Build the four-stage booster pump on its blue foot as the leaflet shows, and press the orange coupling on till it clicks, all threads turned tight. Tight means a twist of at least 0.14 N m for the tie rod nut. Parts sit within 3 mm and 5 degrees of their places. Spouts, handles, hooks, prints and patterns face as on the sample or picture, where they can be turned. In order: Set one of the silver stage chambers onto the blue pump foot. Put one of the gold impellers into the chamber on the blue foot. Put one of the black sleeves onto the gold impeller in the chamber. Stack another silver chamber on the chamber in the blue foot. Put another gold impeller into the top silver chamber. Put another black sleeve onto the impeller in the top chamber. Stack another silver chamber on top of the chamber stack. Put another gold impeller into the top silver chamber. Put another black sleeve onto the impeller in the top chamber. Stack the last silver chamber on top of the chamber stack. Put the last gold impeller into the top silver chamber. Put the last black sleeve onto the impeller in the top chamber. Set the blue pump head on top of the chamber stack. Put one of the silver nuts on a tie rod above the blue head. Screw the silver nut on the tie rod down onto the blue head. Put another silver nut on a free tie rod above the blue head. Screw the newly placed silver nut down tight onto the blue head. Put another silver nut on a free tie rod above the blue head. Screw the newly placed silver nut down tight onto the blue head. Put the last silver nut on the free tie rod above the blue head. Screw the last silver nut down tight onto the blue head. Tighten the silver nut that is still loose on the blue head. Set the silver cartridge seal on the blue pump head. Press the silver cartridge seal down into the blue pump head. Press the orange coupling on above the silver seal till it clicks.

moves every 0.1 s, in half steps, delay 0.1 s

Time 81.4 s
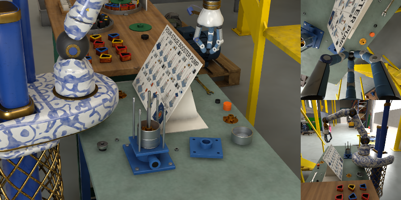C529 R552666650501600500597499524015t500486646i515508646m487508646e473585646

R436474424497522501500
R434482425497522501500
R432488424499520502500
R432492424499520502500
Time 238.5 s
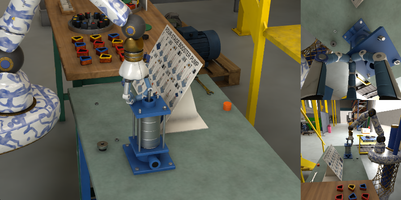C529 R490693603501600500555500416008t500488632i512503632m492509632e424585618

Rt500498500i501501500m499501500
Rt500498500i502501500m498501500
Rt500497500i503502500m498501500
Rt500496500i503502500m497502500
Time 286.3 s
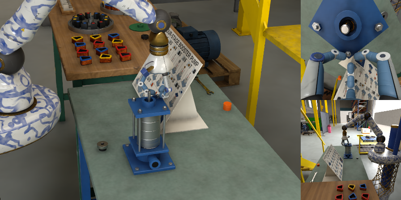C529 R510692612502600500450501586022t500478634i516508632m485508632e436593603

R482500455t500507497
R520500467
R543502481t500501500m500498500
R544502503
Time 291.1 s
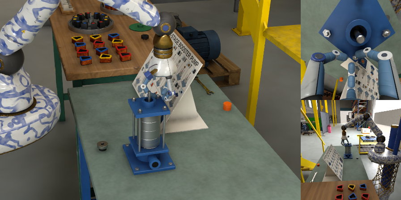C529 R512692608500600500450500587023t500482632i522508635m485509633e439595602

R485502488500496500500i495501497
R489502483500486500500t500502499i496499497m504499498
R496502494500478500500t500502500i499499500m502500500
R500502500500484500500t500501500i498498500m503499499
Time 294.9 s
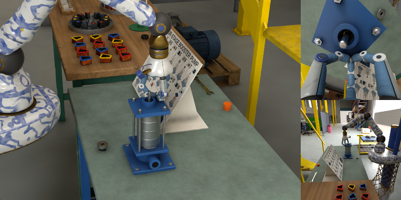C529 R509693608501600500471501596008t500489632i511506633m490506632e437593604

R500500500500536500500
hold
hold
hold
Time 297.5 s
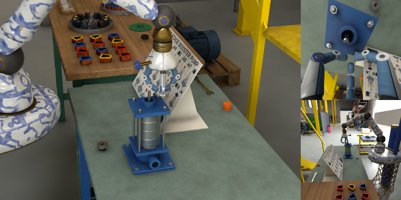C529 R512685603501600499497501600019t500482633i515509633m485509633e436592604

R504500482500550500500
R504502482500564500500
R504500482500570500500
R504498482500572500500
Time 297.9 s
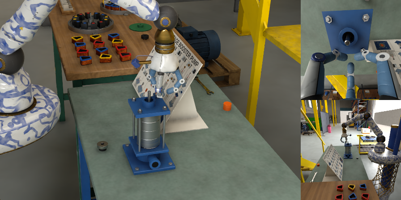C529 R514685599501600500537500593019t500482633i515509633m485509633e437593605

R504500482500572500500
R504500482500570500500
R504500482500556500500
R505500481500540500500
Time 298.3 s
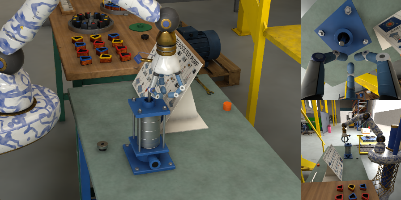C529 R514685595501600499579500561019t500482633i515509633m485509633e438594606

R500510470500522500500
R497520463
R497524473
R501522492
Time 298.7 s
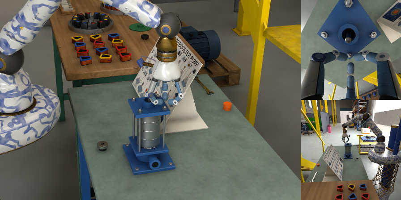C529 R514688588500600500587500550019t500482633i515509633m485509633e440595605

R500512500
hold
R500500500
hold
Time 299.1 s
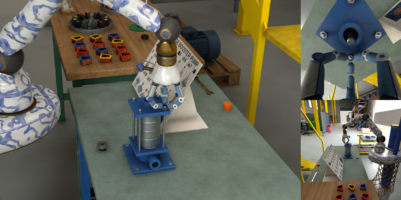C529 R514690588501600499587500550019t500482633i515509633m485509633e441596604

hold
hold
hold
R500504500
R500508500502500501500
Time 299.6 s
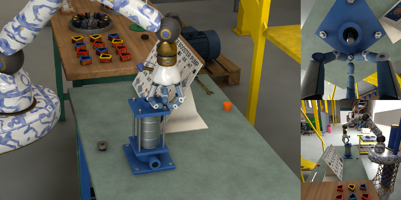C529 R515690588501600499587500550019t500482633i515509633m485509633e441596604

R500510500
R499508497
R498508499
R500508500
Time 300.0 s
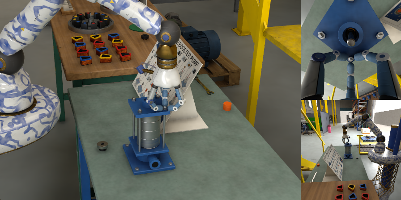C529 R514692588500600500587500550019t500482633i515509633m485509633e441597604

R500508500
R500498500
R500498500
hold
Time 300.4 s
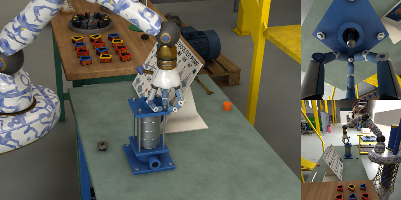C529 R515693588500600500587500550019t500482632i515509633m485508632e442597604

hold
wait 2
R488496493i500500499
R480492484
R499494478
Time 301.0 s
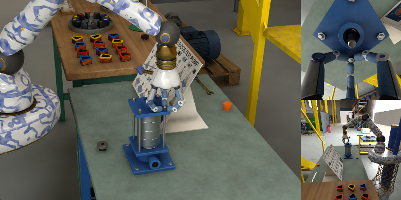C529 R513693588500600500587500550019t500482633i515509633m485508633e441596604

R526500482
R539504499
R534502519i492500498
R510502536i493499499
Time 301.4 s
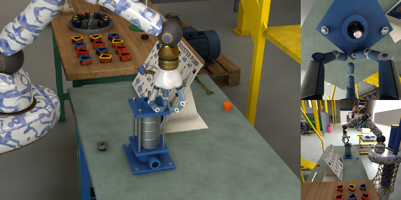C529 R517692586500600500586500550022t500482633i519509633m485508633e443598602

R485500541i498500500
R462500533
R451500523t500503499i501500500
R468500482i501500500
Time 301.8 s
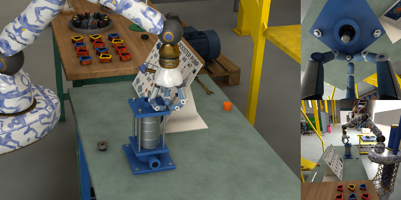C529 R515692590500600500586500550020t500481633i514509632m485508633e441596605

R486502457
R511502457m503494497
R532500475m503493498
R542500502m501498499
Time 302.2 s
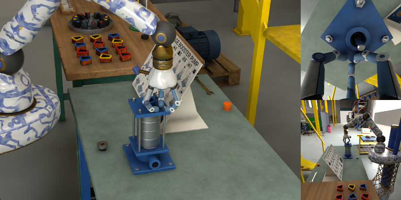C529 R512692585500600500586500550020t500483632i517507633m484510633e440596603

R539502522i494504499
R519502537i490508499
R488502538i496503499
R462500533
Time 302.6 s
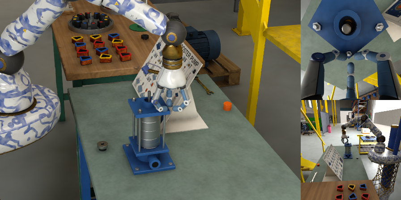C529 R519692587500600500587500550020t500481633i516508633m486508632e444599604

R453500524i500501500
R472500483
R493500459m500498500
R510500474m498496500
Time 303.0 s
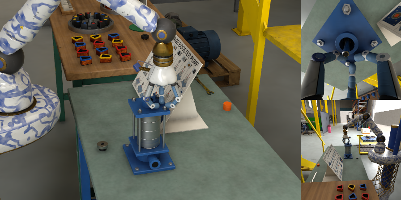C529 R512692591501600500586499551020t500483633i515509632m488515632e439595605

R518500492500500500500t500501500i499499500m494490501
R515502505500488500500t500502499i498498499m501494498
R507504505500470500500t500504498i495497497m505495497
R500502500500444500500t500501500i500500501m501500500
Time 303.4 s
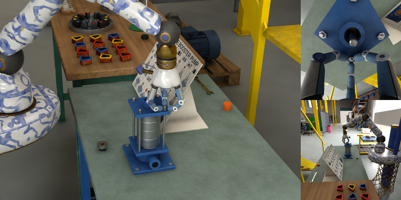C529 R515692588500600500584500554017t500484632i514508632m485508632e442597604

R498500499501428498500t500499501
R500498500501450498500i502501502m498501502
R500498500500482500500
hold
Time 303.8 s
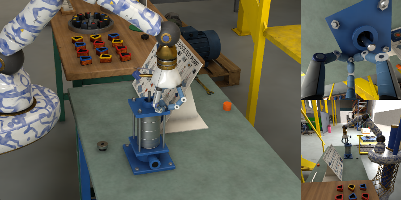C529 R515693588501600501556499583015t500484632i514508633m487508632e441597601

hold
R500500500t500505500i496497500m504497500
hold
Rt500505500i495497500m505497500
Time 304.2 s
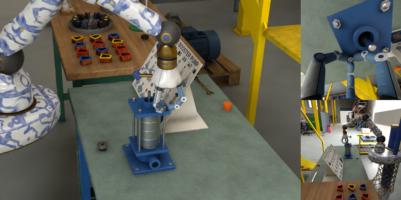C529 R515693588500600500555500584012t500486633i512507633m488507633e441597601

Rt500499499i500500499
Rt500507495i490494492m509495493
Rt500514489i481489483m517490484
Rt500515489i480488483m518490483
Rt500514491i482489485m516491485
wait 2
R500500500500520500500
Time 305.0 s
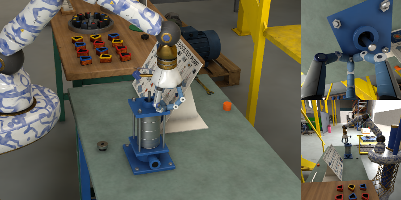C529 R515692588500600500555500584009t500487633i512507633m490505633e441597601

R500500500500542500500
R500502500500550500500
R500502500500548500500t500514490i480489483m516489484
R499502502500548500500t500515488i478489480m518487481
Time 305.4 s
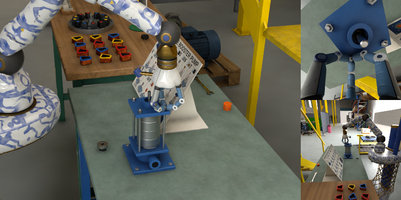C529 R515692588500600500574499567009t500488633i512506633m492507633e441597602

R501500503500550500500t500516487i476489478m519485479
R501500503500550500500t500517486i475489477m520485478
R501502503500550500500m519484478
R500500500500500500500i473490476
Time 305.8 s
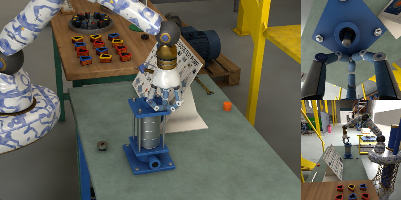C529 R515692588501600500593499536009t500488632i513504633m493508632e442597605

hold
hold
Ri474491476m519482477
hold
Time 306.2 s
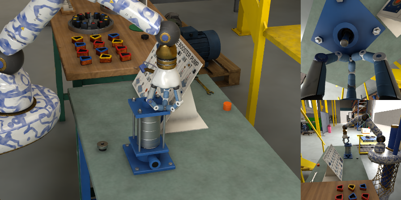C529 R514692588501600500593499536008t500487633i513503633m492508633e442597605

Ri475491477m519484478
Rt500509494i486495491m510491491
Rt500499500i499500500m501500500
Ri501500500m499500500
Rt500498500i502501500m498501500
Rt500497500i502502500m497501500
Rt500496500i503502500m496502500
Ri503504500m495502500
Ri501503499m496501500
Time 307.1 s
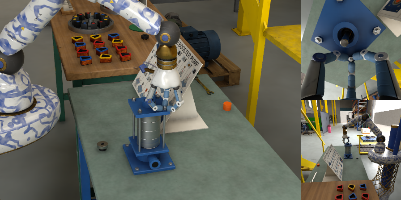C529 R515692588501600500593499536016t500483633i516505633m489509632e442597605

Rm497500500
Ri499501500m498499500
Ri499501500
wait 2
R500486500
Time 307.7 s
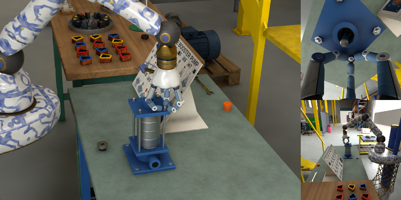C529 R515692588501600500593499536019t500482633i515509633m485509633e442597605

R500468500
R500444500
R497428503
R478422509500506500500
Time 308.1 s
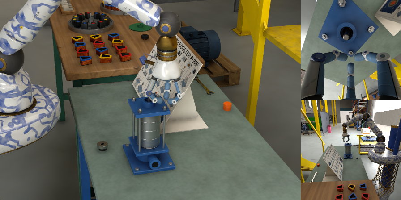C529 R514683588501600500593499536019t500482633i515509633m485509633e440595605

R455432518500512500500t500497500i502501500m497501500
R431464526499518502500t500492500i507504500m493504500
R414502533499520502500t500487500i512507500m488507500
R414532533501520503500
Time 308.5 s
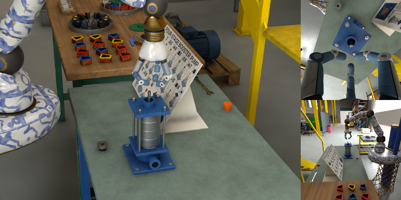C529 R503673592501600500597499526029t500477633i519511633m481511632e428587608

R418548532501520503500
R423558530499520502500
R426560529499520502500
R428564527501518503500
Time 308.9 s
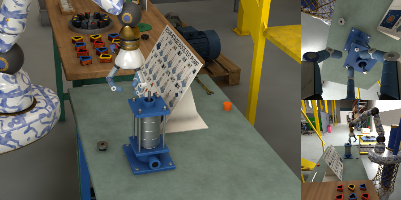C529 R485684599501600500599499511047t500469633i527516633m473516633e416582612

R431568526502516501500
R439572523500514500500
R448574520499514502500
R460580517499512502500
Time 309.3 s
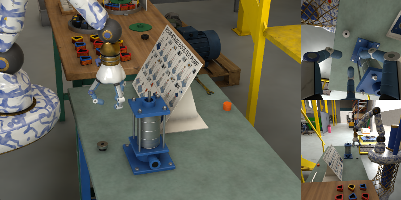C529 R471699605501600500600499499047t500469633i527516633m473516633e412580613

R467582514500508500500
R476582508
R483582505500504500500
R492576504
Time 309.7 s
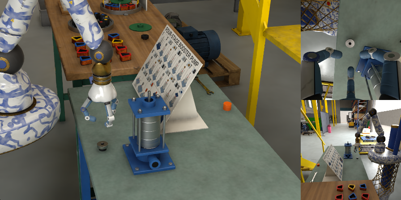C529 R464718607500600500600500493047t500469633i527516633m473516633e422584613

R497562501
R498544499
R500528500
R500514500
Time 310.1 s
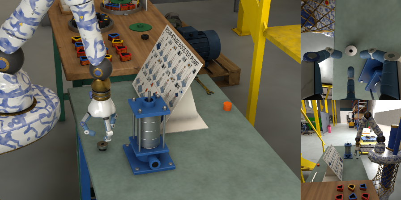C529 R464730608500600500600500492047t500469633i527516633m473516633e435591613

hold
hold
hold
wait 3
R500510500
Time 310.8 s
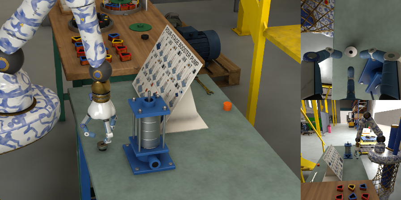C529 R464732608500600500600500492047t500469633i527516633m473516633e437592612

R499522502
R499532502
R499538502
R499532502
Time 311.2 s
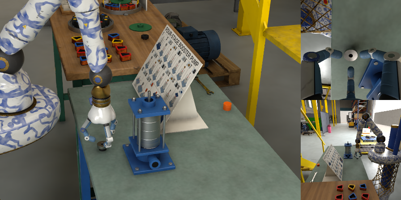C529 R463737608500600500600500492047t500469633i527516633m473516633e441595612

R500520500
R500510500
hold
hold
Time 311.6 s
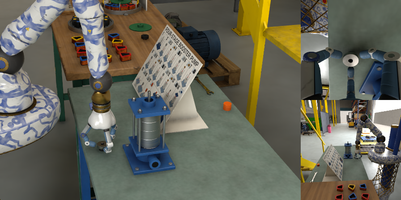C529 R463741608500600500600500492047t500469633i527516633m473516633e445599611

hold
Rt500504500i495498500m504498500
hold
Ri496497500m504498500
Rt500506500i496497500m504497500
Ri496497500m504497500
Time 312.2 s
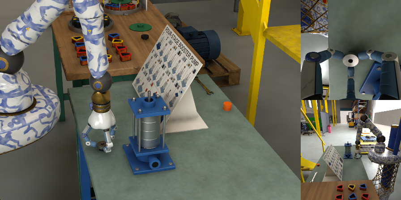C529 R463741608500600500600500492039t500472633i523514633m476514633e445599611

Ri495498500m504497500
Rt500499499i499499499m501500499
Rt500503497i493496495m507497496
Rt500508495i487492492m513493492
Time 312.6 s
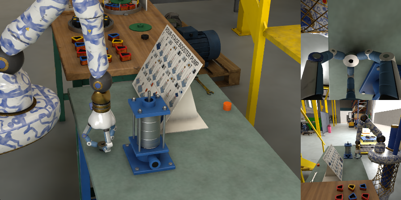C529 R463741608500600500600500492033t500475633i521512633m478512633e445599611

Rt500512494i484491489m516491490
R500492500t500511494
R500478500m514493491
R500456500i485492491
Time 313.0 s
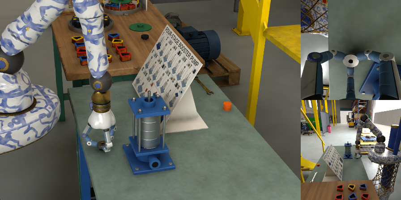C529 R464741608500600500600500492030t500476632i520511632m480511631e445599611

R500432500
R503414499
R505404498
R512400496502502501500
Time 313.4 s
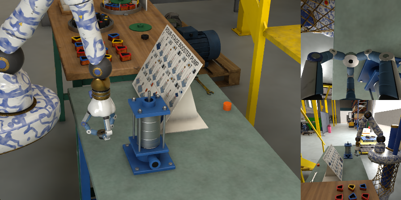C529 R464727608500600500600499492030t500476632i520511632m480511631e432589613

R522398493502504501500
R532402488499504502500
R543406488499506502500
R552412485500506500500
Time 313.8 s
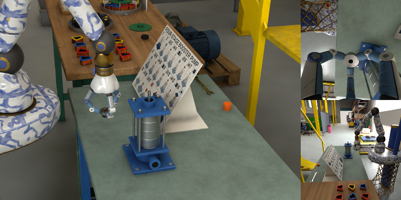C529 R468705606500600500600500490030t500476632i520511632m480511631e414581614

R561418479500508500500i486491491
R566422477500510500500
R572428477500510500500
R575432476500510500500
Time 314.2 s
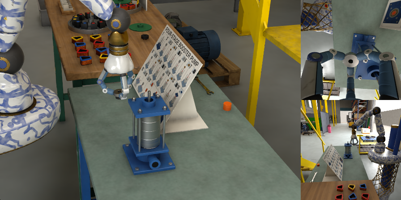C529 R480686602500600500599500484030t500476632i520511631m480511631e412580613

R575434474500510500500
R568440478498508499500
R557450482499508497500
R541470487501506498500
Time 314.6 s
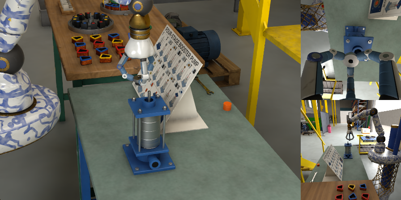C529 R496671597500600500597500477030t500476632i520511631m480511631e420583612

R524496492
R512508496
hold
hold
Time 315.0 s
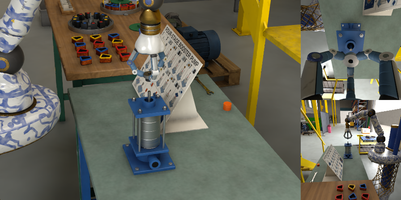C529 R502669595500600500597500474030t500476632i520511631m480511631e425585612

hold
hold
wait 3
R500508500
R500518500
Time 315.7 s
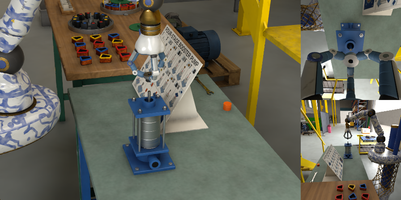C529 R502669595501600500597499474030t500476632i520511631m480511631e425585612

R500526500
R498530499
R498526499
R500518500
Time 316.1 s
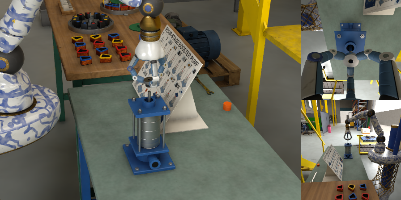C529 R502674595501600500597500474030t500476632i520511631m480511631e426586612

R500508500
Rt500511493i486490492m513494493
hold
hold
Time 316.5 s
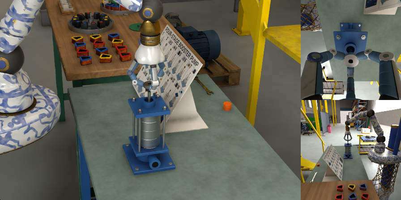C529 R502677595501600500597500474030t500476632i520511632m480511631e427586612

hold
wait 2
R500502500
R500506500
R500506500
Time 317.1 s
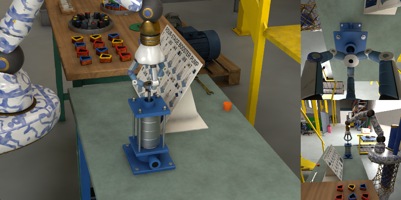C529 R502677595501600500597499474030t500476632i521510632m480511631e427586612

R500506500
R500508500
R500508500
R500506500
